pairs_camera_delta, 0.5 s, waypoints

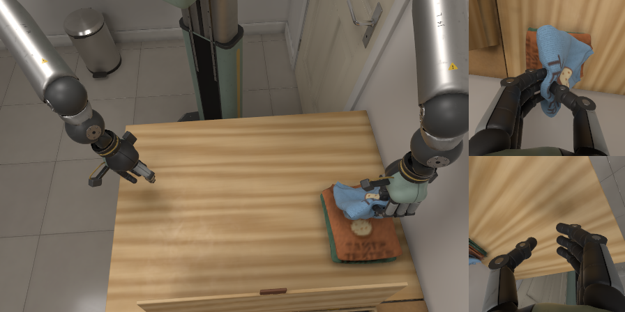R -244 52 872, 30 49 82, -82 -30 48, 32, tips 0 -26 145, 23 24 146, 0 24 147, -23 24 146. L 349 109 746, 3 55 83, -8 -83 55, 3, tips 0 11 144, 23 -6 145, 0 -10 147, -23 -6 145. Base. Camera 925, -2 -47 -88

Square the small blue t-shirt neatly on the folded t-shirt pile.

R: position x=+0 y=+0 z=+0 rotation rx=+0.0 ry=+0.0 rz=+0.0 grip=-1 thumb thumb_x=+0 thumb_y=+0 thumb_z=+0 index index_x=+0 index_y=+0 index_z=+0 middle middle_x=+0 middle_y=+0 middle_z=+0 ring ring_x=+0 ring_y=+1 ring_z=+0 | L: position x=-6 y=-63 z=-21 rotation rx=-3.3 ry=+0.0 rz=+0.0 grip=-3 thumb thumb_x=+0 thumb_y=-3 thumb_z=-1 index index_x=+0 index_y=+1 index_z=+0 middle middle_x=+0 middle_y=+4 middle_z=-2 ring ring_x=+0 ring_y=+0 ring_z=+0 | base forward=+0 left=+0 turn_left=+0.0
